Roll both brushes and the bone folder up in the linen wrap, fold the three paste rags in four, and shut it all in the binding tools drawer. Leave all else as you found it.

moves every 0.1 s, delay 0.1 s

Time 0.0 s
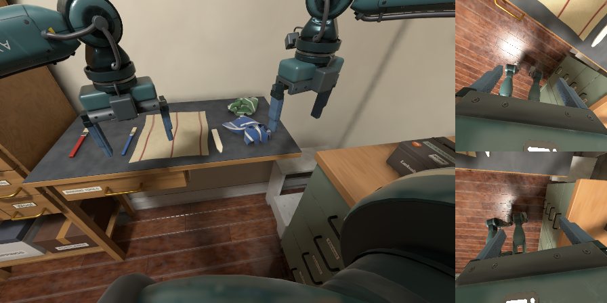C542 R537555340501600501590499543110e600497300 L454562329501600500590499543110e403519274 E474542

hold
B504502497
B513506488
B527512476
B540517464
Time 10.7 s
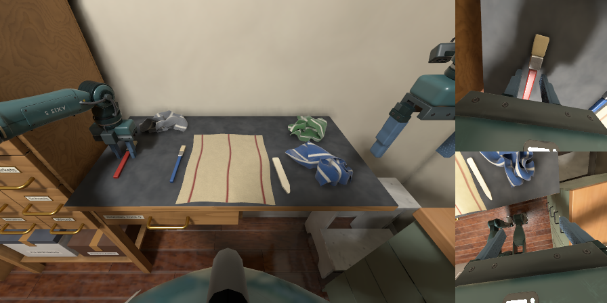C543 R580555313501600500600499500110e620497250 L416606366500600500600500505032e391541296 E500542

L499501500500500501492
hold
L499501500500500500492
hold
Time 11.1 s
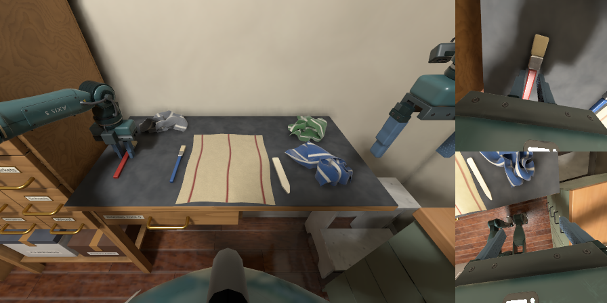C543 R580555313501600500600499500110e620497250 L416606367500600500600500505020e391541296 E500542

L499501500500500500493
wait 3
L500501500500500500494
hold
hold
L502493499
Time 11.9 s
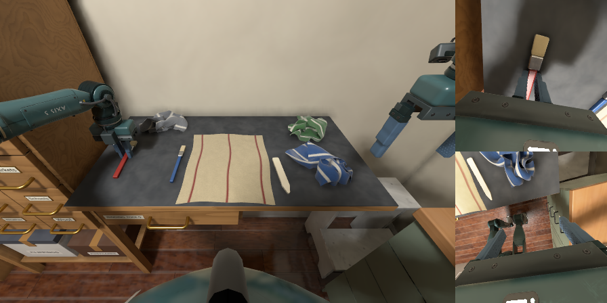C543 R580555313501600500600499500110e620497250 L416606367500600500600500505015e391541296 E500542

L505485498
L507479499
L509481498
L523488496
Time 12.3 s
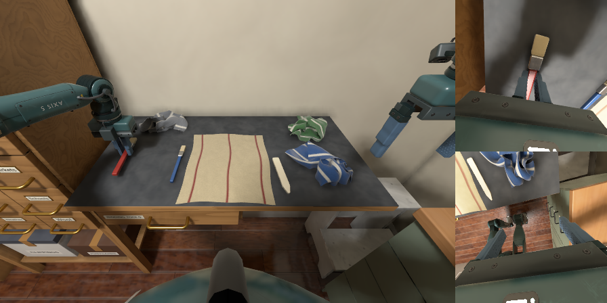C543 R580555313501600500600499500110e620497250 L417601366500600500600500505015e390539296 E500542

L539495493500501500500
L549499492
L549499492500501500500
L549499492
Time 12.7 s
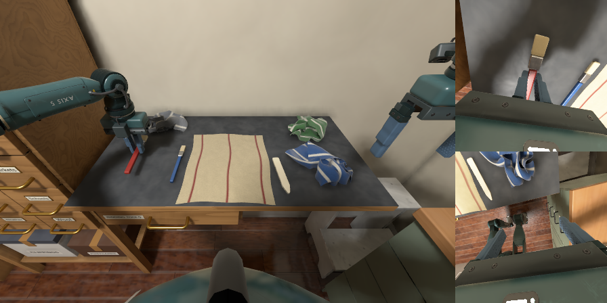C543 R580555313501600500600499500110e620497250 L431598363500600500600500504015e393538298 E500542

L549499492500502500500
L549499492
L549499492e525496515
L549499491500501499500
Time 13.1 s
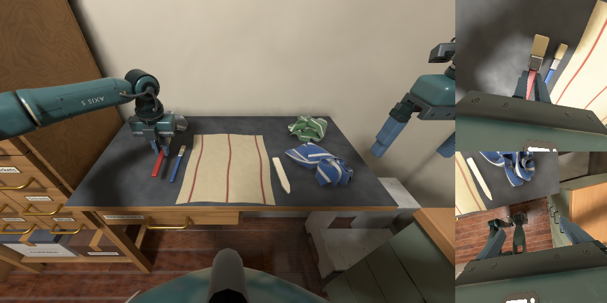C543 R580555313501600500600499500110e620497250 L452598360499600500600501502015e402538304 E500542

L549499491
L548499492500501500500
L547500493500501500500
L539503494
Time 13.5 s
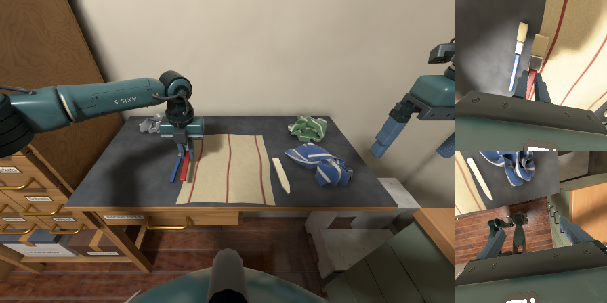C543 R580555313501600500600499500110e620497250 L472597356500600500600500501015e413537310 E500542

L529507495
L524509496
L523509496
L515508497
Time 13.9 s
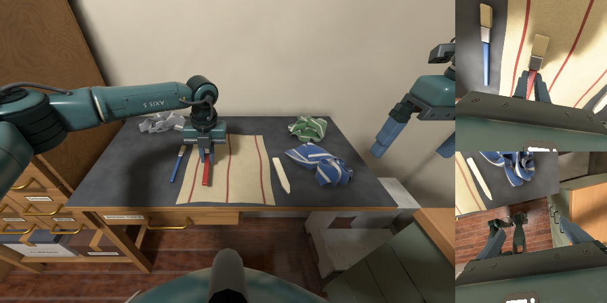C543 R580555313501600500600499500110e620497250 L486600354500600500600500500015e423539313 E500542

L505508499
L500508500
L499507500
L500507500
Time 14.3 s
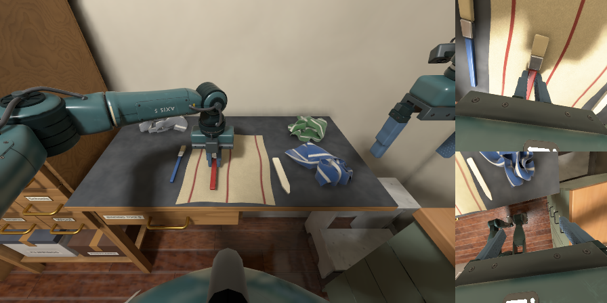C543 R580555313501600500600499500110e620497250 L490603353500600500600500500015e426541314 E500542

L500507500
L500505500
hold
hold
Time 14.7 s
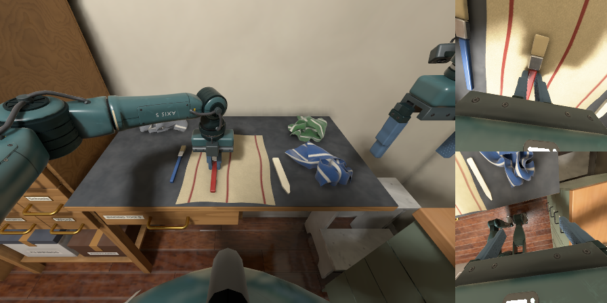C543 R580555313501600500600499500110e620497249 L490606353500600500600500500015e426542314 E500542

hold
L500500500500500500517
hold
hold
hold
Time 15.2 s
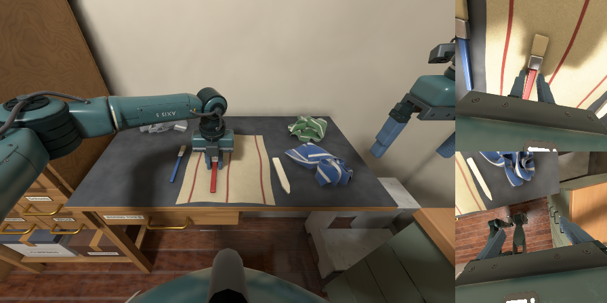C543 R580555313501600500600499500110e620497250 L490606353500600500600500500029e426542314 E500542

hold
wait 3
L499487500
L495476501
L480479506500501500500
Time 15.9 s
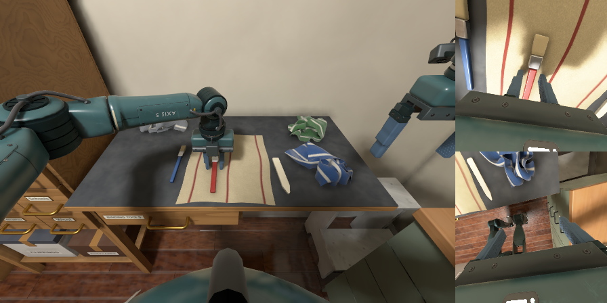C543 R580555313501600500600499500110e620497249 L490604353500600500600500500032e426541314 E500542

L464491510
L454497513500501500500
L452497513500501500500
L453496513500502500500
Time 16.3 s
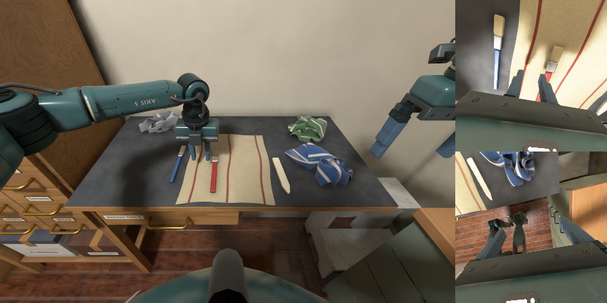C543 R580555313501600500600499500110e620497249 L477599357500600500600500499032e417538311 E500542

L457497512
L472498508
hold
L499500500
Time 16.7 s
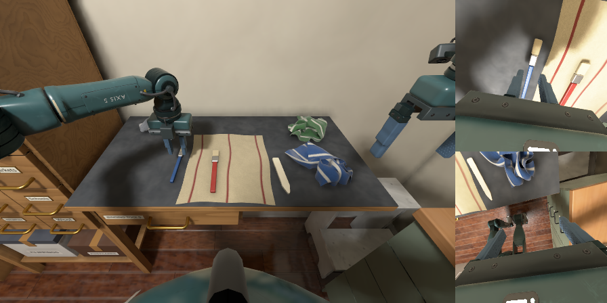C543 R580555313501600500600499500110e620497250 L460597361500600500600500497032e408538308 E500542

hold
L500502500
L500513498500501500500
L501524496500502500500e499506500
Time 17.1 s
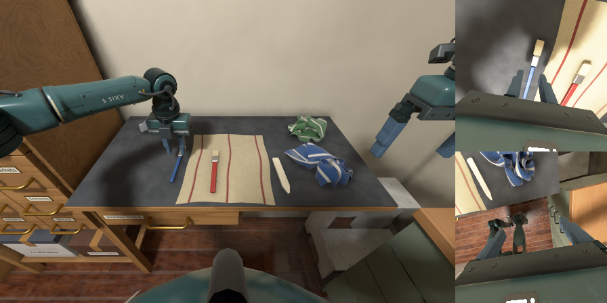C543 R580555313501600500600499500110e620497250 L460597362500600500600500497032e408538307 E500542

L500522497e500506500
L500511499
L500506500
L500505500
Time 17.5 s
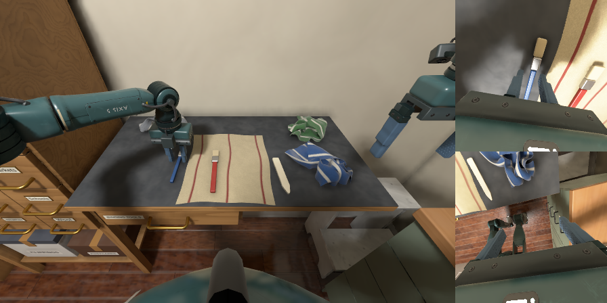C543 R580555313501600500600499500110e620497250 L460605360500600500600500495032e407541307 E500542

hold
hold
hold
L500500500500500500492
hold
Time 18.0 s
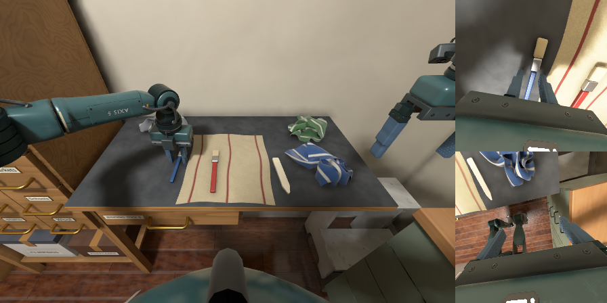C543 R580555313501600500600499500110e620497250 L460606360500600500600500495031e408541307 E500542

L500500500500500500492
L500500500500500500492
hold
L500500500500500500493
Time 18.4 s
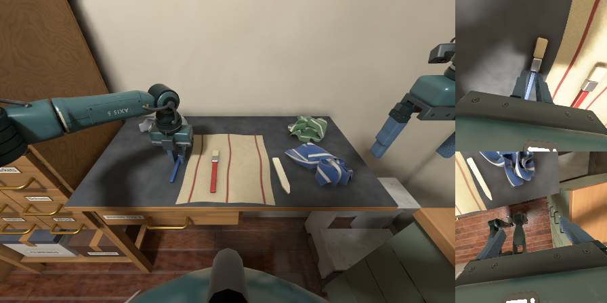C543 R580555313501600500600499500110e620497250 L460606360500600500600500495016e407541307 E500542

hold
L500500500500500500496
hold
L500500500500500500496
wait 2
L503486500
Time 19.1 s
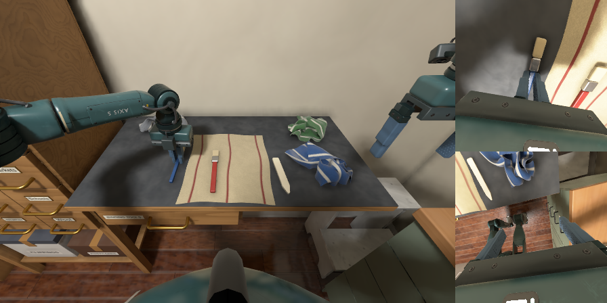C543 R580555313501600500600499500110e620497250 L460606360500600500600500495010e408541307 E500542

L509475498
L525478494500499500500
L539492490
L547498488500498500500
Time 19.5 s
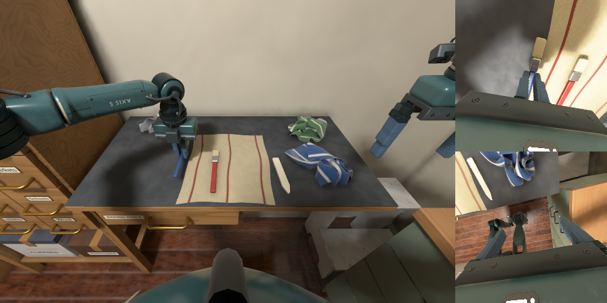C543 R580555313501600500600499500110e620497250 L467599359500600500600500496010e410538308 E500542

L549499488500498500500
L549499488500498500500
L547500489500498500500
L536506492
